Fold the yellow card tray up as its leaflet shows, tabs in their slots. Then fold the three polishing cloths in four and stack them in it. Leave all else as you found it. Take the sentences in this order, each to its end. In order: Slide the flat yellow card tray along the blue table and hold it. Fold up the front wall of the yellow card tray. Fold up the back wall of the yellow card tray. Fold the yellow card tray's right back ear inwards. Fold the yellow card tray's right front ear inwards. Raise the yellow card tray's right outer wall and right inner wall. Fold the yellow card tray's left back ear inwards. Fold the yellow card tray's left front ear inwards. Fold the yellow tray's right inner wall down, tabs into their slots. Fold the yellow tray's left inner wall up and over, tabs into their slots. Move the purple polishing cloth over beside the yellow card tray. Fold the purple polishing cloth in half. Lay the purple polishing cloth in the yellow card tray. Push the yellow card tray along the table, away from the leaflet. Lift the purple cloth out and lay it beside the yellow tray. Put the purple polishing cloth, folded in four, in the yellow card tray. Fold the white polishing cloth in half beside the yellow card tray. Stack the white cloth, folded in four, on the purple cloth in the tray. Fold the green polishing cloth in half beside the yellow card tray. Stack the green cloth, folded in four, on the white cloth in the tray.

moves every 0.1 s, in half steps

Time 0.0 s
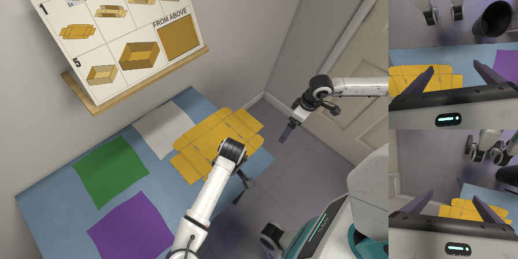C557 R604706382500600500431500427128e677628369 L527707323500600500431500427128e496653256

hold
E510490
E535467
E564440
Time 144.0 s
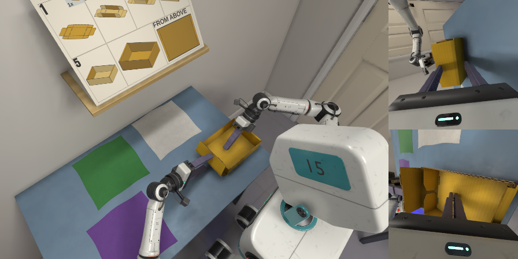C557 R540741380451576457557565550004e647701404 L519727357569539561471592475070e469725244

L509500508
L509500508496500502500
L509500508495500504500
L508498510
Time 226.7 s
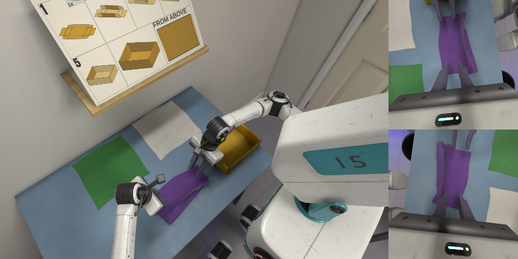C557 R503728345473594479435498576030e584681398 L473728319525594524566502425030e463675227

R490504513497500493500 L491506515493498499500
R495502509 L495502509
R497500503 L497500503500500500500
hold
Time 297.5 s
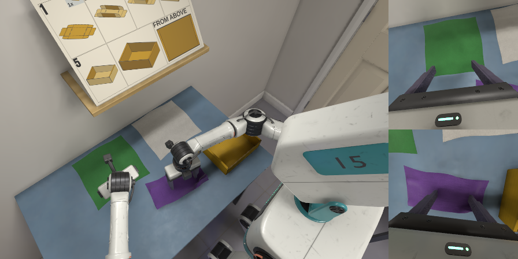C557 R492742340500600500588500547099e558680375 L427727335469588536576500565115e462676237

R503474501500500500489
R511484506
R523494512500500500478
R528500514
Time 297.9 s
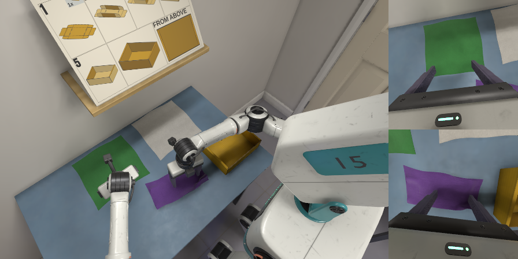C557 R496739342500600500588500547091e560679378 L427727335469588536576500565115e462676237

R528500514499500498468
R527500512
R527502512
R518510507
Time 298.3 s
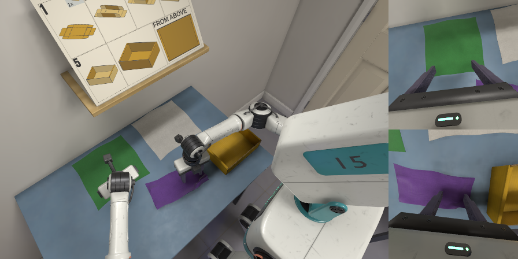C557 R502739344500600500588500547067e565680383 L427727335469588536576500565115e462676237

R507518501
R500520500
R499514503
R500506500
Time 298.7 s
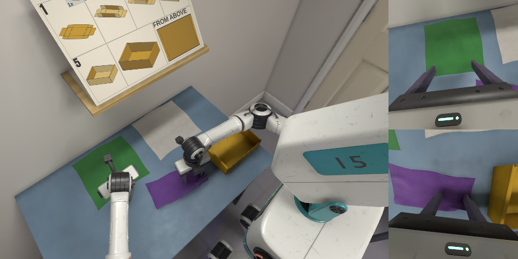C557 R502742345501600500588499547067e565682383 L427727335469588536576500565115e462676237

R500502500
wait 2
R500502500
R500506500
R500508500
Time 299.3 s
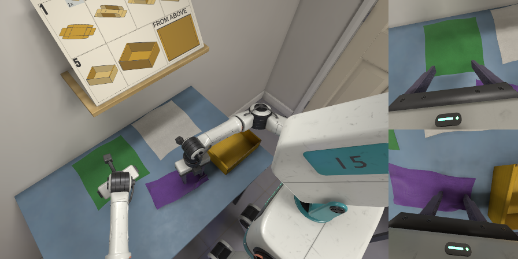C557 R502743345501600500588500547067e565682383 L427727335469588536576500565115e462676237

R500512500
hold
R500510500500500500497
R500510500500500500496
R500508500500500500490
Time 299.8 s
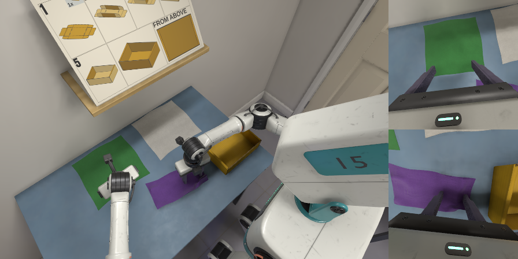C557 R502743345500600500588500547057e565682383 L427727335469588536576500565115e462676237

R500508500499500498505
R502508499499500498509
hold
hold
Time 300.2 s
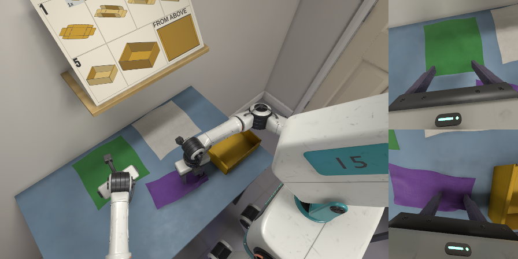C557 R502743344501600500588499547067e565682383 L427727335469588536576500565115e462676237

hold
hold
hold
R500508500500500500491
hold
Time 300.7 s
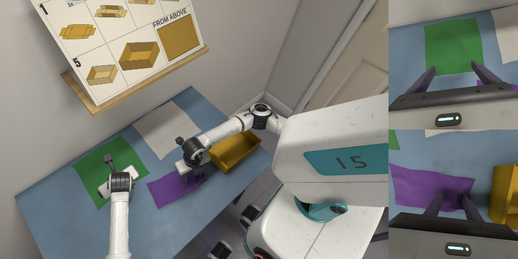C557 R502743344500600500588500547058e565682383 L427727335469588536576500565115e462676237

hold
hold
R502508499500500500492
hold
hold
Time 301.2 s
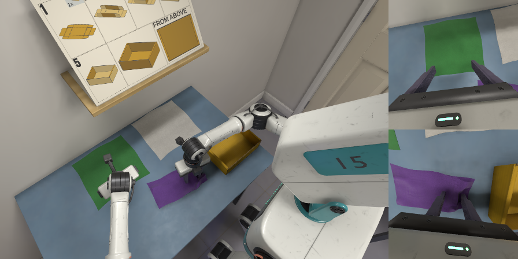C557 R502743344500600500588500547050e565682383 L427727335469588536576500565115e462676237

hold
R501508502499500498492
hold
hold
hold
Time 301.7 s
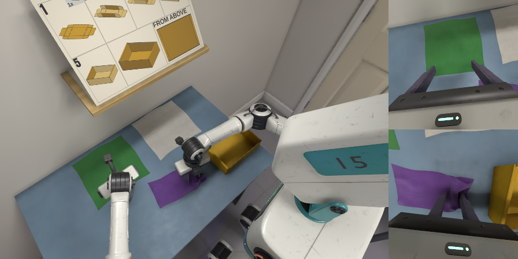C557 R502743344501600500588499547042e565682383 L427727335469588536576500565115e462676237

R500508500500502500492
hold
hold
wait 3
R502508499500500500492
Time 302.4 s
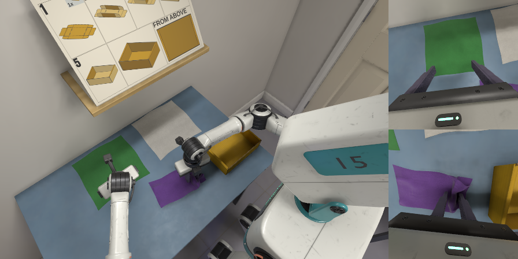C557 R502743344501600500588499547034e565682383 L427727335469588536576500565115e462676237

hold
hold
hold
hold
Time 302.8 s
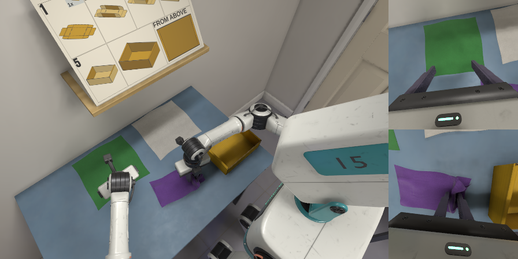C557 R502743344500600501588499547026e565682383 L427727335469588536576500565115e462676237

R500508500499500498497
hold
hold
R503508501500500500494
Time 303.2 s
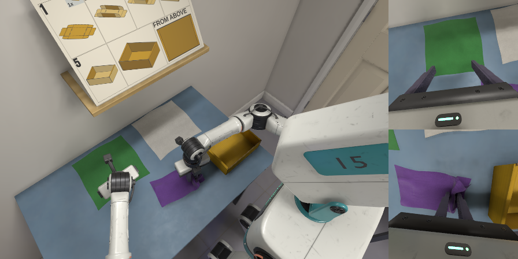C557 R502743344501600500588499547018e565682383 L427727335469588536576500565115e462676237

hold
hold
hold
R501508502500500500492
hold
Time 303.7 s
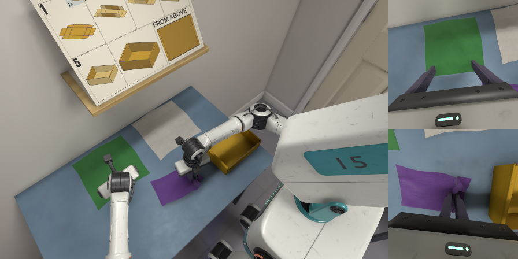C557 R502743344500600500588499547011e565682383 L427727335469588536576500565115e462676237

hold
hold
R503508501499500498495
R503508501499500498495
hold
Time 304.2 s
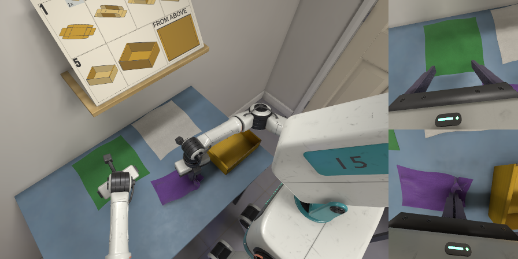C557 R502743344501600500588499547003e565682383 L427727335469588536576500565115e462676237

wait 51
R503508501500500500497
hold
hold
hold
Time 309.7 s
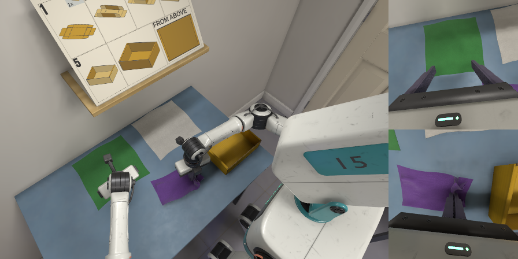C557 R502743344500600500588500547002e565682383 L427727335469588536576500565115e462676237

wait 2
R499492498
R497482499
R494468496
R491458495
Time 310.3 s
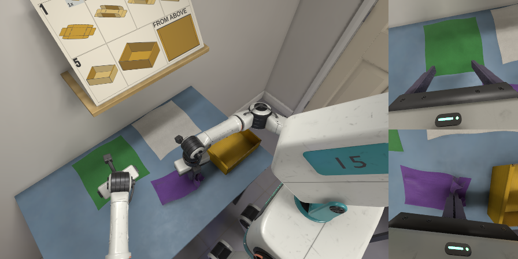C557 R501739344500600500588500547002e564680383 L427727335469588536576500565115e462676237

R491454495
R491458495
R492468497
R495476498
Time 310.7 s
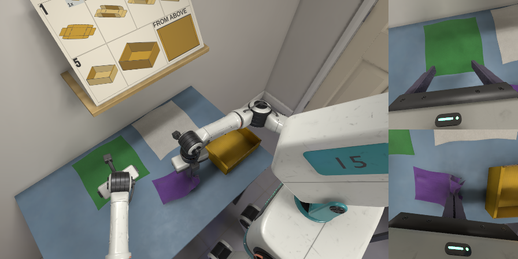C557 R499730343500600500588500547002e562675381 L427727335469588536576500565115e462676237

R497488499
hold
R500500500
hold
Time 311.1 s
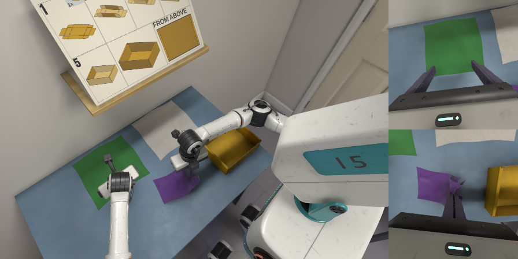C557 R499728343500600500588500547002e562674381 L427727335469588536576500565115e462676237

hold
R500500500
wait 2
R497486499e498482501
R497470499e496462502
R497460497e495462498
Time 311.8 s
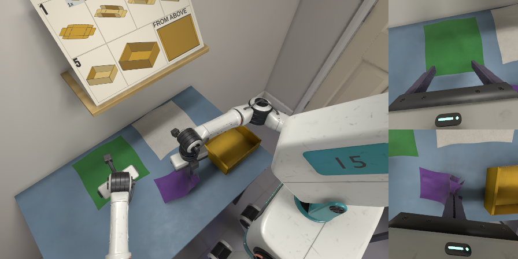C557 R499725343500600500588499547002e561670381 L427727335469588536576500565115e462676237

R497456497e495458498
R497452497e496452495 Le500502500
R497450497e495456493
R497446499e500454496
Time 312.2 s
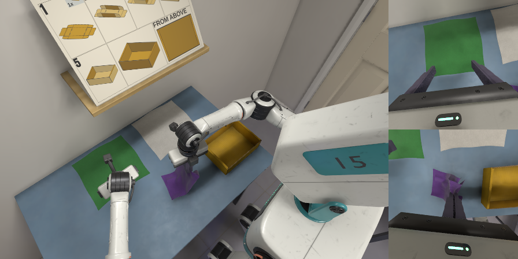C557 R498715342500600500588500547002e560660380 L427727335469588536576500565115e462676237

R501446502e503450497
R504448505e506458499
R508450509499498498500e509458501
R514452513499496498500e512456503
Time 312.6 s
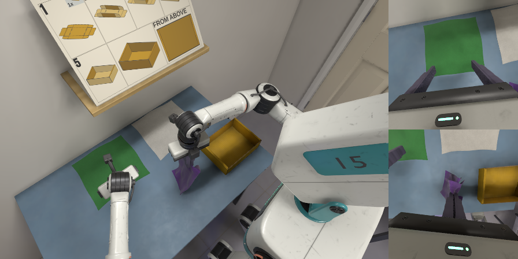C557 R499703343501600500588499547002e562650380 L427727335469588536576500565115e462676237

R520452515500496500500e520462511
R523454518500496500500e525460513
R527458521500496500500e529462516
R530462524500494500500e532468519
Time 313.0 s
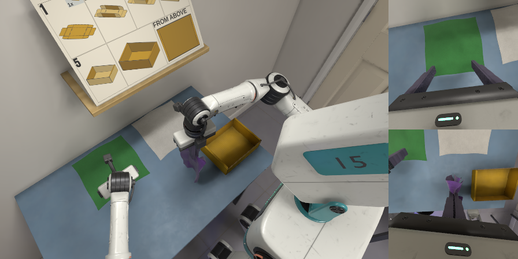C557 R503693347500600500587500550002e567642383 L427727335469588536576500565115e462676237

R533466525499494498500e534468518
R534472529499496498500e537468519
R537478530500496500500e538480523
R539486531500496500500e540494528
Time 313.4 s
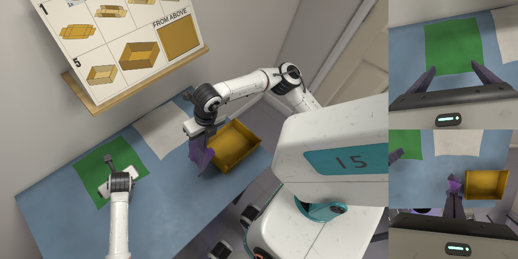C557 R511687353500600500585500553002e575636388 L427727335469588536576500565115e462676237

R541492535499496498500e540496528
R542496536499496498500e548486525
R544498536500496500500e551484524
R544498536500496500500
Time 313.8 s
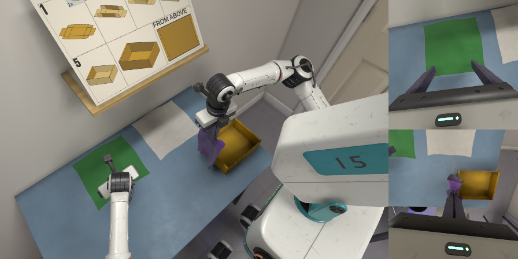C557 R520685361500600500583500556002e586633394 L427727335469588536576500565115e462676237

R545500535501496497500
R544500536501496497500
R544500536500496500500
R544500538500496500500
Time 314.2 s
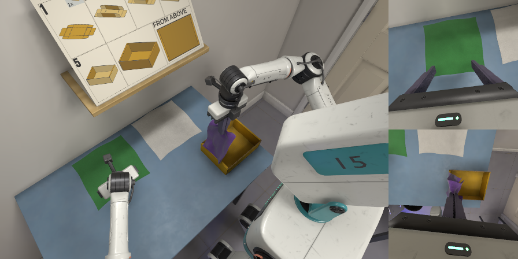C557 R530685369500600500581500558002e596635399 L427727335469588536576500565115e462676237

R544500538500496500500
R544500536500496500500
R545500535499496498500
R545500535499496498500
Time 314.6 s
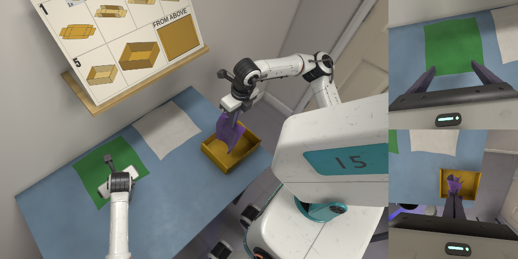C557 R540685377500600500579500561002e607638403 L427727335469588536576500565115e462676237

R544500536500496500500
R544500538502496499500e556494504
R544500536e556490500
R543500534500496500500e548502501
